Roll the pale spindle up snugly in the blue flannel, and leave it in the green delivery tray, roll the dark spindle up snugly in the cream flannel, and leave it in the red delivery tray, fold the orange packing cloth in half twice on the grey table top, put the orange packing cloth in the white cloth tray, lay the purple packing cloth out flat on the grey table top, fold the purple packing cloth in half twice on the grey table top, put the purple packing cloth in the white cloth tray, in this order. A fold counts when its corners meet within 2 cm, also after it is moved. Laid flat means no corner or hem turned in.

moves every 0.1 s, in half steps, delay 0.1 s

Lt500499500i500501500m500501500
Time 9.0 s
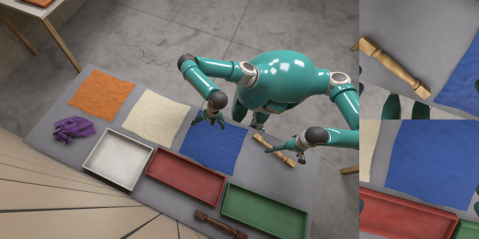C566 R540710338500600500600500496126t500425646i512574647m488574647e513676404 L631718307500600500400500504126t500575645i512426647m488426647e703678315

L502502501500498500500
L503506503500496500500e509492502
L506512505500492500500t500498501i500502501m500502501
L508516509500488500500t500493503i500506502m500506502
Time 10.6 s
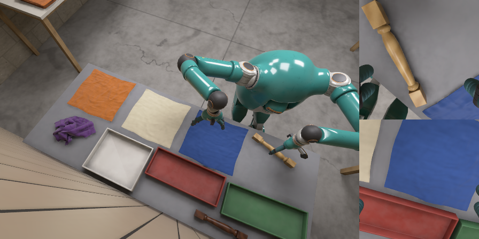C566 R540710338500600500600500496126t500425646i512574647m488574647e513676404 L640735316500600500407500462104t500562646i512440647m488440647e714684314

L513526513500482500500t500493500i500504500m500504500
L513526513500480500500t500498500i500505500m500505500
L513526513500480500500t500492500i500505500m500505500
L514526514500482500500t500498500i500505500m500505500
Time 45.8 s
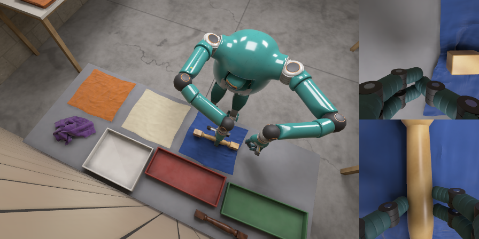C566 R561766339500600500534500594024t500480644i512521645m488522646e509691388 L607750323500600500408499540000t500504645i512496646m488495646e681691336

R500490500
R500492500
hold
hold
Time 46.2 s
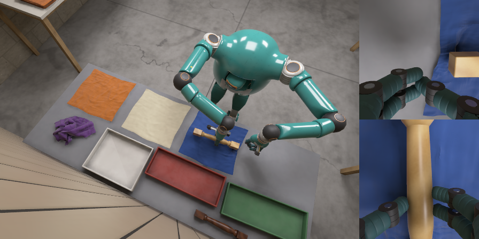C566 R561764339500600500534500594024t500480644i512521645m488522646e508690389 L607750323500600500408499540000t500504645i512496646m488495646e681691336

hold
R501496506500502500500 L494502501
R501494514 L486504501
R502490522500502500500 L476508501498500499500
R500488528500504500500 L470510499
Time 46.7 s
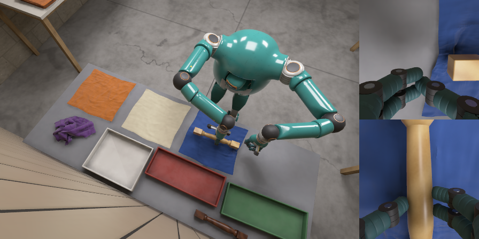C566 R561763340500600500534500594024t500480644i512521645m488522646e508690389 L606750323499600501408499540000t500504645i512496646m488495646e679691335

R500488531500506500500e486482511 L464516500
R501488534500506500500 L463520501
R500490528500506500500 L466522504
R498492524500504500500 L469524506
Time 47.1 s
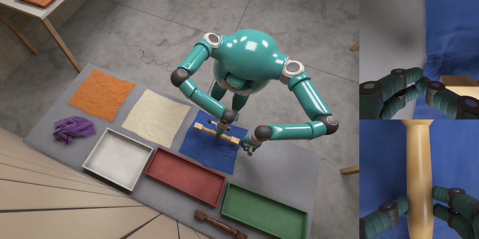C566 R562761347500600500538500593024t500480644i512521645m488522646e505687391 L598753323500600500408500540000t500504645i512496646m488495646e672694333

R496496517502504501500 L472526509
R496498512 L475530508
R495498509 L477532510
R494498508 L480534509
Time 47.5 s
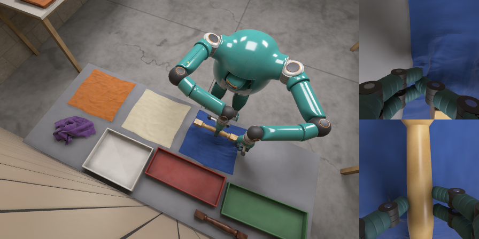C566 R561760350500600500540500592024t500480644i512521645m488522646e503686393 L593758324500600500408500540000t500504645i512496646m488495646e666697332

R495500506 L484534507
R496500505 L487530507
R496500502 L491524505
L495516503
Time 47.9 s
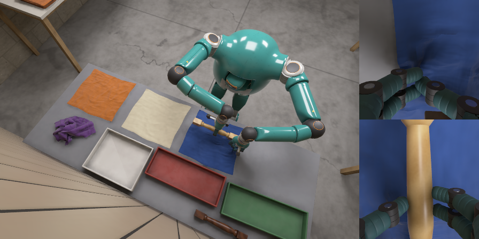C566 R560760352500600500540500592024t500480644i512521645m488522646e501685394 L589766326500600500408500540000t500504645i512496646m488495646e662701332

R499500502 L497508500
hold
hold
R500498500
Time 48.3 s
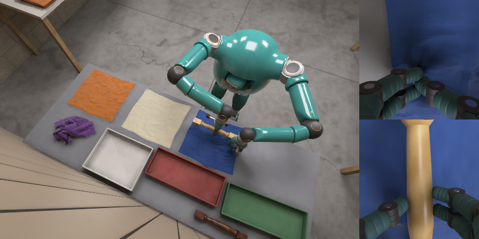C566 R560760352500600500540500592024t500480644i512521645m488522646e501685394 L588768326500600500408500540000t500504645i512496646m488495646e661703332

hold
hold
R501498498
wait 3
L500502500
hold
hold
L500504500
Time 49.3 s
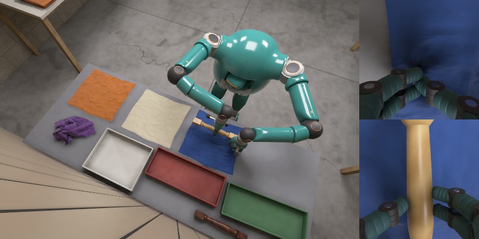C566 R560760352500600500540500592024t500480644i512521645m488522646e501685394 L588769326500600500408500540000t500504645i512496646m488495646e662703332

L500506500
L502506501
L500506500
L500506500
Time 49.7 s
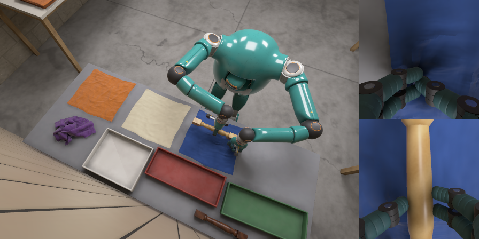C566 R560760352500600500540500592024t500480644i512521645m488522646e501685394 L588770326500600500408500540000t500504645i512496646m488495646e662703332

L500506500
L499506502
L499506502
Rt500513495i500491498 L500506500
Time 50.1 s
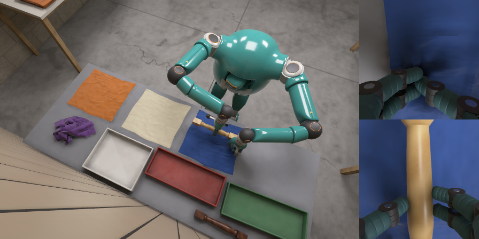C566 R560760352500600500540500592024t500480644i512521645m488522646e501685394 L588771326500600500408500540000t500504645i512496646m488495646e661704332

L500506500
Rt500514495i500490498m500488497 L500506500t500495499i500504499m500504499
L500506500t500489495i500508496m500508496
L502506501t500485492i500512494m500511495
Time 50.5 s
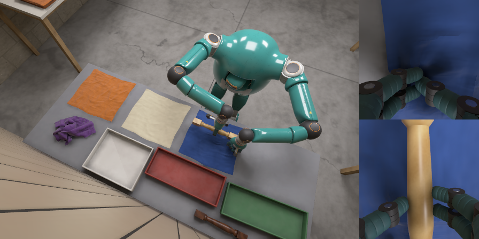C566 R560760352500600500540500592024t500480644i512521646m488522646e501685394 L588772326500600500408500540000t500504645i512496646m488496646e661705332

L502506501
L500506500
L500500500
hold
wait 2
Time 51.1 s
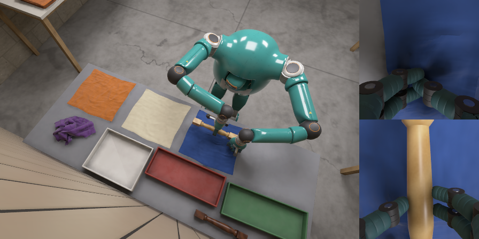C566 R560760352500600500540500592024t500481644i512521646m488522647e501685394 L588773327500600500408500540000t500501644i512497645m488497646e661705332

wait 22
L501500498
L504502498
L508502496
L508502496
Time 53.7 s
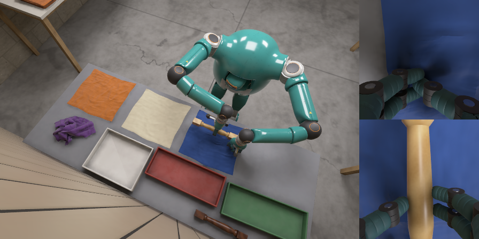C566 R560760352500600500540500592024t500481644i512521646m488522647e501685394 L588773326500600500408500540000t500501644i512498645m488497645e662705332

L509504495
L511504496
L511504496
L511504496
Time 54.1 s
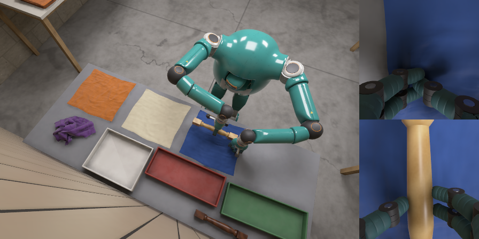C566 R560760352500600500540500592024t500481644i512521646m488522647e501685394 L590773325500600500408500540000t500501644i512498645m488497645e663705332

L511502496
L509502495
L509504495
L511502493
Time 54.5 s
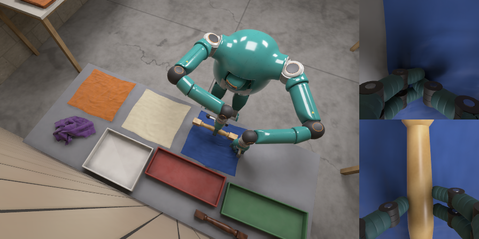C566 R560760352500600500540500592024t500481644i512521646m488522647e501685394 L592773325500600500409500540000t500501644i512498645m488497645e665705332

L512502494
L511502496
L508502496
L505502497
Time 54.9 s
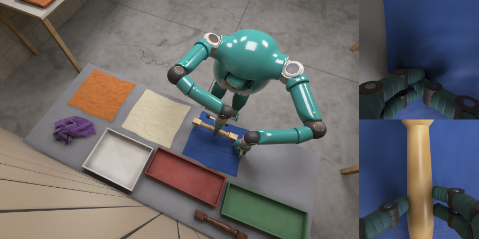C566 R560760352500600500540500592024t500481644i512521646m488522647e501685394 L594773324500600500408500540000t500501644i512498645m488497645e667704332

hold
hold
L500496500
L501492498
L501484498t500493496i500506497m500505497
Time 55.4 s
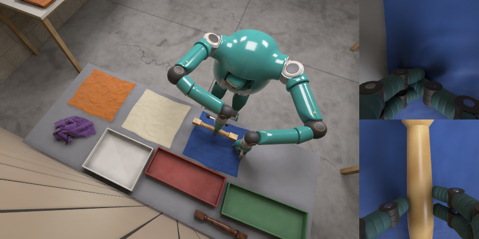C566 R560760352500600500540500592024t500481644i512521646m488522647e501685394 L595773323500600500408500540000t500501644i512498645m488497645e668704332

L503476500t500501500i500499500m500499500
L503470500t500512502i500490501m500491501
L504468498t500508502i500494501m500495501
L507468498t500513502i500489501m500490501
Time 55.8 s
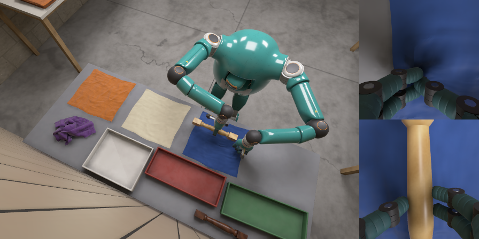C566 R560760352500600500540500592024t500481644i512521646m488522647e501685394 L595769323500600500408500540000t500503644i512496646m488496646e669702332

L511470499t500505500i500496500m500496500
L517470498t500508500i500492500m500492500
L522470498t500503500i500497500m500497500
L528472500t500506500i500493500m500493500
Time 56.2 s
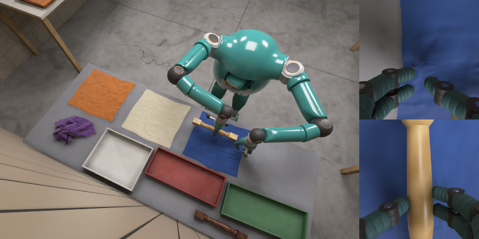C566 R560760352500600500540500592024t500481644i512521646m488522647e501685394 L598762323500600500408500540011t500515646i512487646m488487646e671698333

L533474501t500503500i500496500m500496500
L533476501t500505500i500494500m500494500
L531480500
L524486499t500504500i500497500m500496500
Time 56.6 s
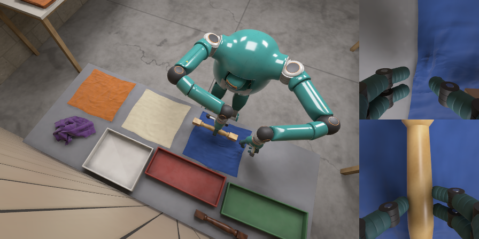C566 R560760352500600500540500592024t500481644i512521646m488522647e501685394 L603756323500600500408500540022t500520646i512481646m488481646e678695334

L517490501t500502500m500498500
L510496500i500499500
hold
L500500500
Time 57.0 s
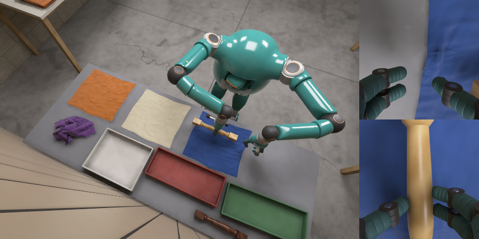C566 R560760352500600500540500592024t500481644i512521646m488522647e501685394 L608753323500600500408500540029t500524646i512477647m488477647e682694336

hold
hold
R505500497t500513495i500489496
R509500492
R513500487
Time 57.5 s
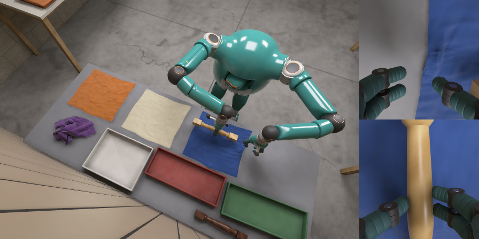C566 R560760352500600500540500592023t500481644i512521646m488522647e501686394 L608753323500600500408500540030t500524646i512477647m488477647e682694336

R515502484
R521506481
R521510481
R518512481
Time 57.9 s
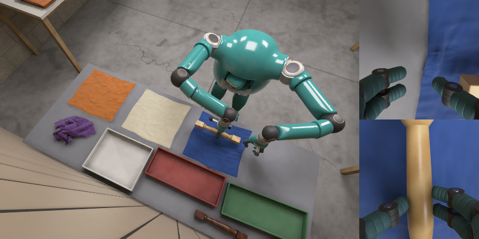C566 R564761348500600500540500592023t500481644i512521646m488522647e505687391 L608753323500600500408500540030t500524646i512477647m488477647e681694336

R517514483
R515516484498500499500
R513518487
R509520489
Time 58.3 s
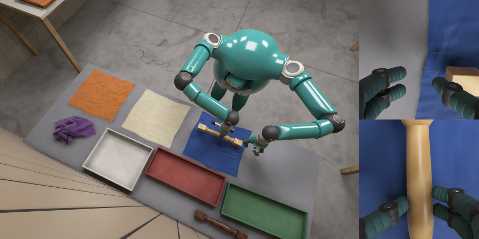C566 R568764344500600500540500591023t500481644i512521646m488522647e509689388 L608753323500600500408500540030t500524646i512477647m488477647e681694336

R508520491
R505516494
R503510497
R501506498
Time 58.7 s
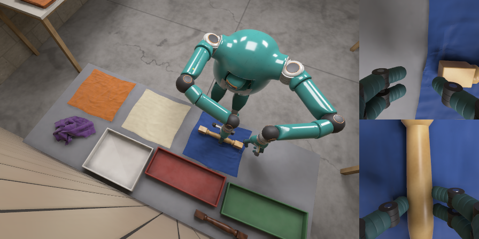C566 R569768343500600500540500592023t500481644i512521646m488522647e512692387 L608753323500600500408500540030t500524646i512477647m488477647e681694336

hold
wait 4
R499498502
hold
hold
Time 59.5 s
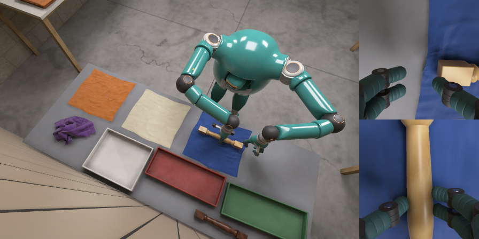C566 R569769342500600500540500592023t500481644i512521646m488522647e512693387 L608753323500600500408500540030t500524646i512477647m488477647e681694336

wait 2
R500500500
R500502500
R500504500
R500504500
R500504500
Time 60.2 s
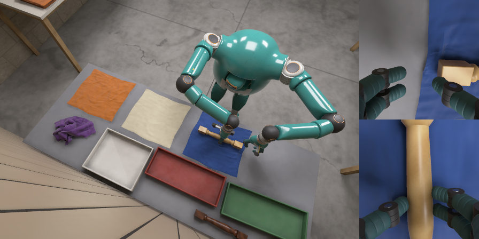C566 R569769343500600500540500592023t500481644i512521646m488522647e512693387 L608753323500600500408500540030t500524646i512477647m488477647e681694336

R500506500
R500506500
R500506500
R500504500
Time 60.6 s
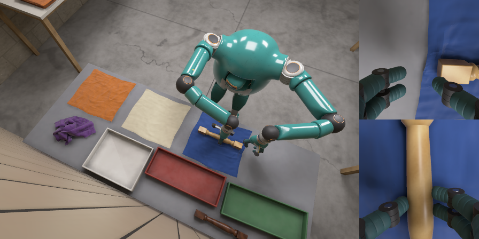C566 R569771343500600500540500592023t500481644i512521646m488522647e512694387 L608753323500600500408500540030t500524646i512477647m488477647e681694336

R500504500
R501504498
R500504500502498501500
R500498500500500500500
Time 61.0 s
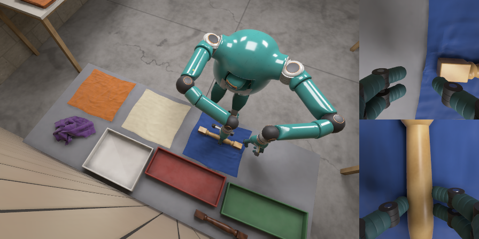C566 R569771342500600500540500592023t500481644i512521646m488522647e512694386 L608753323500600500408500540030t500524646i512477647m488477647e681694336

hold
R500500500500500500500
hold
hold
hold
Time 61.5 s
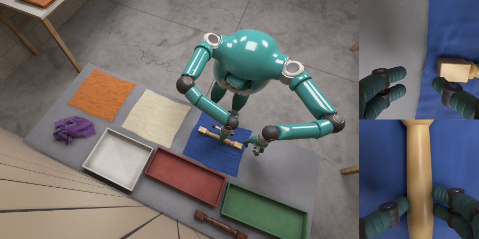C566 R569771342500600500540500592025t500480645i512521646m488522647e512695386 L608753323500600500408500540030t500524646i512477647m488477647e681694336

Rt500508497i500494498m500493498
Rt500501500i500499500m500499500
Rt500499500i500501500m500501500
Rt500498500i500503500m500503500
Rt500497500i500504500m500504500
Rt500493500i500507500m500507500
Rt500488500i500509500m500509500
Rt500491500
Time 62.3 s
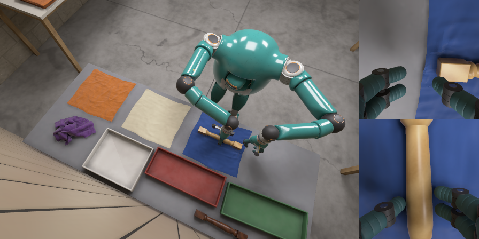C566 R569771342500600500540500592036t500474645i512527646m488528647e512694386 L608753323500600500408500540030t500524646i512477647m488477647e681694336

hold
hold
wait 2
R500490500 L502500507
R500476500 L504500514t500501500i500499500m500499500
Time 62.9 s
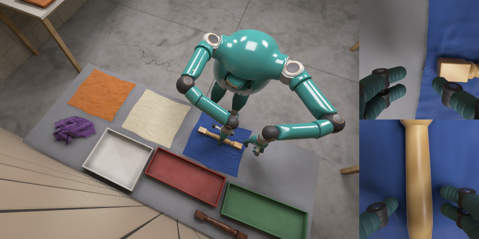C566 R569771342500600500540500592049t500467645i512532646m488533647e512695386 L608753323500600500408500540030t500524646i512477647m488477647e681694336

R499460502 L506500521
R497452500 L507500526
R496456502500504500500 L508500532
R495466503500510500500m500499499 L508500532
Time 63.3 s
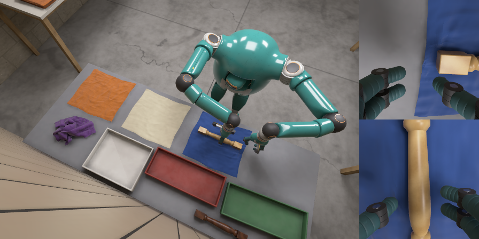C566 R569764342500600500540500592049t500467645i512533646m488533647e511691387 L609753327500600500408500540031t500525646i512476647m488476647e683693336

R494476508500520500500m500499500 L506500531
R492484514500528500500 L503500528t500501500i500499500m500499500
R489488520500530500500t500503500i500497500m500498500e487482510 L503502525
R488490524500530500500t500502500i500498500 L502504522
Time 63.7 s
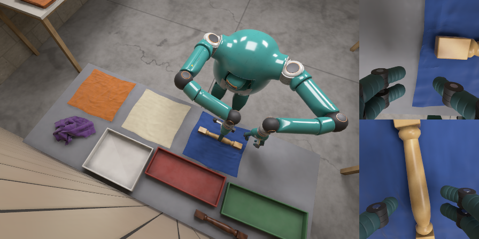C566 R567758344500600500552500585049t500467645i512533646m488532647e509687389 L611754334500600500408500540032t500525646i512476647m488476647e685693337

R486490527500532500500t500504500i500497500m500496500 L502506522
R485492531501532498500t500501500i500499500m500498500 L502506522
R485494534501530498500t500503500i500497500m500498500 L501506521
R484496536502530501500t500500501i500500501 L501506521
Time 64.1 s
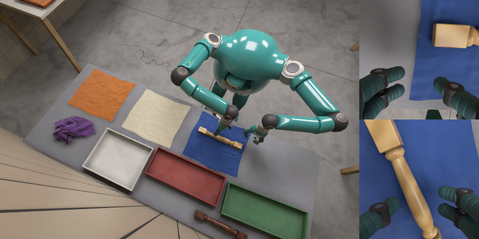C566 R564756350500600500571500571043t500470645i512530646m488529646e504684392 L611755339500600500408500540033t500526646i512475647m488475647e685693337

R485496534502530501500i500499500 L501506521
R484496536500532500500t500500501 L501506518
R487498536500532500500t500501500i500499500 L502506517
R485498534500530500500e482486519 L502506517
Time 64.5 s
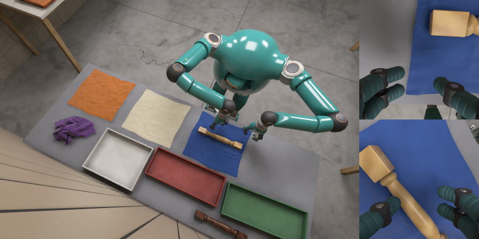C566 R562755357500600500583500555042t500470646i512529647m488529646e499683396 L611756342500600500408500540033t500526646i512475647m488475647e685694337

R486500530500530500500i500499500m500499500 L503508518
R487500528500532500500t500502500 L503508518
R487504528500532500500t500501500i500499500m500499500 L503508518
R487504526500530500500t500501500 L502506517
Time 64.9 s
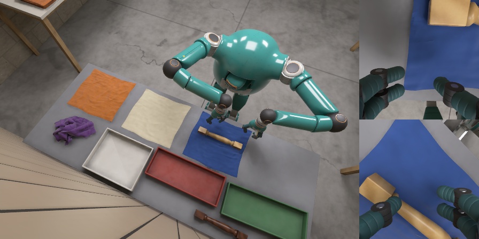C566 R558755365500600500595500531040t500471646i512528647m488528646e495680400 L612758347500600500408500540033t500526646i512475647m488475647e685695337

R489506527503530500500i500499500m500499500 L502506517
R489508527503530500500t500501500 L502508517
R489510527500532500500i500499500m500499500 L502508517
R489512527500532500500m500500501e489496514 L502508517
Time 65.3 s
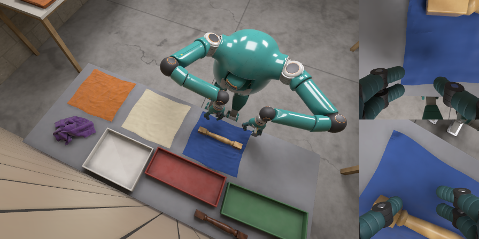C566 R556756370500600501600500509038t500472646i512528647m488527646e492680403 L612759350500600499408500540033t500526646i512475647m488475647e685696337

R490514525500530500500i500499500m500499500 L503508515
R488514524500530500500t500501500 L504510514
R487516526500532500500i500499500m500498500 L504510514
R490516525500530500500m500499500 L503508515
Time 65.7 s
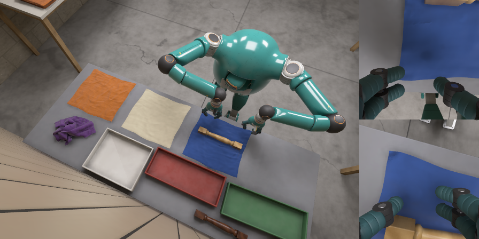C566 R554759376500600500599500486037t500473646i512527647m488527647e489680406 L613761354500600499408500540033t500526646i512475647m488475647e685697337

R491516524500528500500i500499500m500499500 L503508513
R492516519500524500500i500499500 L502508510
R494512513500518500500 L502506507
R495508509500512500500 L501504506
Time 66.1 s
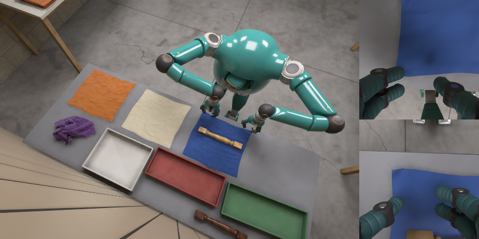C566 R552762381500600500594500465035t500473646i512526647m488526647e486682409 L613763356500600499408500540033t500526646i512475647m488475647e685698337

R498504506500506500500
L502502501
hold
hold
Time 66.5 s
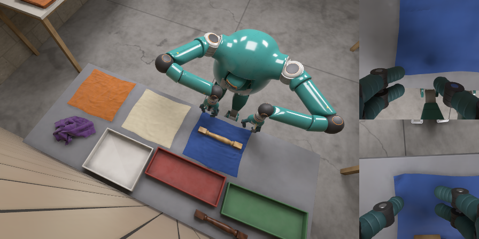C566 R551763383500600500592500460035t500473646i512525647m488526647e485683410 L613763357500600499408500540033t500526646i512475647m488475647e685698337

R500504500 L500502497
R499508502 L500506497e500496500
R500512503 L500512497502500501500
R500516503 L498516499
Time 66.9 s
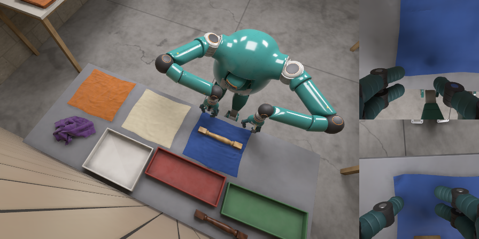C566 R551764383500600500592500460035t500473646i512525647m488526647e485683410 L614764357500600500408500540033t500526646i512475647m488475647e685698337

R501520506 L501520498
R499522504 L500520497
R500520503500502500500 L500520497
R500518503 L500518497501500498500
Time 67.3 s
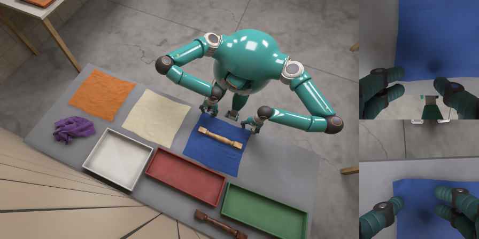C566 R551768384500600500592500460035t500473646i512525647m488526647e485686409 L614768356500600500408500540033t500526646i512475647m488475647e685700337

R500514503 L501514498
R500510503e503498497 L500510500
hold
hold
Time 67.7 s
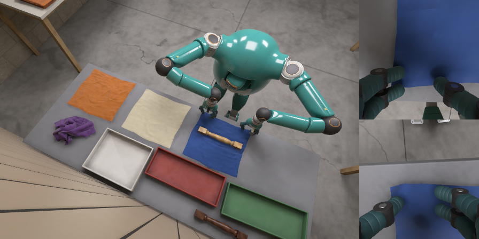C566 R551771384500600500591500459035t500473646i512525647m488526647e486687408 L614771356500600501408500540033t500526646i512475647m488475647e685702337

hold
hold
R500502500 L498502499
R500504500 L498504499
R500506500 L500504500
